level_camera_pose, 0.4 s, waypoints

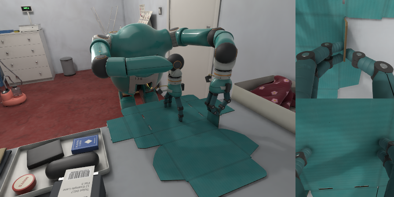R 103 440 720, 0 100 2, -32 -2 95, 117, tips 0 -68 145, 12 66 147, -12 66 147. L 266 386 620, 1 100 0, 94 -1 35, 0, tips 0 7 142, 12 -9 144, -12 -9 144. Base. Camera 1238, -2 46 89, 100 4 0
R526610430500600502468498595117t500500500i500500500m500500500 L567596405501600500594499535000t500500500i500500500m500500500 B500500500

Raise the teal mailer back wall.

R525614430498600505467494594102t500508502i500501501m500501501 L564593412501600500594499535000t500493497i500505498m500505499
